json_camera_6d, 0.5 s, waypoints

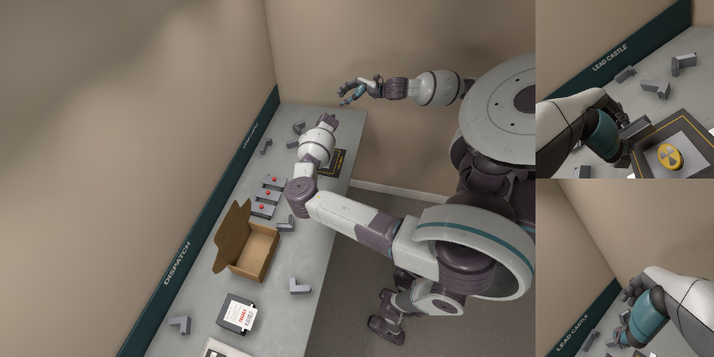R 358 -387 1319, -74 37 56, 7 -78 62, 54, tips 21 21 153, 33 95 155, 9 96 155. L 230 -136 1473, 26 63 73, 89 13 -43, 19, tips 22 -38 153, 34 -77 154, 10 -77 155. Base. Camera 1204, -17 -61 -77
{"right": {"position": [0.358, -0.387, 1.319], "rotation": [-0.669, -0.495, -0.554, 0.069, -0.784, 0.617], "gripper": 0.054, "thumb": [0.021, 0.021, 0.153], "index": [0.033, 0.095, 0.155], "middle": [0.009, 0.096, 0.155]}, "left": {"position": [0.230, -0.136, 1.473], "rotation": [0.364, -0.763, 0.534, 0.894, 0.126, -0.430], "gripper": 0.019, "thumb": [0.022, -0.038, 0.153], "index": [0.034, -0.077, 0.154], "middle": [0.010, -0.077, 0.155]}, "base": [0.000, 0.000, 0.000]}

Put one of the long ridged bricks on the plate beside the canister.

{"right": {"position": [0.359, -0.387, 1.317], "rotation": [-0.668, -0.495, -0.555, 0.069, -0.784, 0.617], "gripper": 0.054, "thumb": [0.021, 0.021, 0.153], "index": [0.033, 0.095, 0.155], "middle": [0.009, 0.096, 0.155]}, "left": {"position": [0.234, -0.125, 1.494], "rotation": [0.358, -0.743, 0.566, 0.911, 0.144, -0.387], "gripper": 0.004, "thumb": [0.025, -0.070, 0.140], "index": [0.031, -0.062, 0.149], "middle": [0.008, -0.060, 0.147]}, "base": [0.000, 0.000, 0.000]}
